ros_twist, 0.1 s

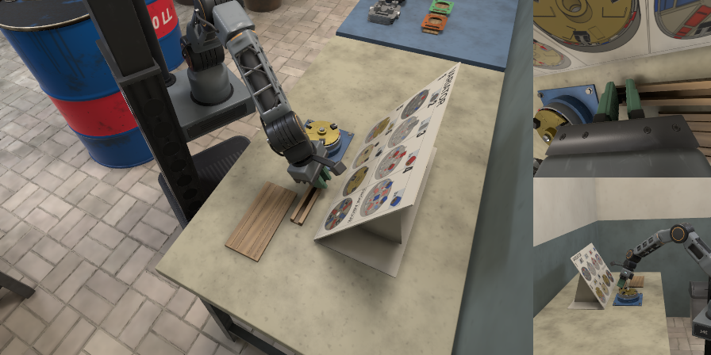R 104 -575 35, 37 -29 -88, -85 -48 -20, 15. Base. Camera -248 -947 706, 28 54 -79, 85 -53 -5

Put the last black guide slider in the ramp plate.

twist: {linear: {x: -0.008, y: -0.003, z: 0.006}, angular: {x: 0.29, y: -0.42, z: -0.02}}
gripper: {position: 0.000}
cmd_vel: {linear: {x: 0.000, y: 0.000}, angular: {z: 0.00}}
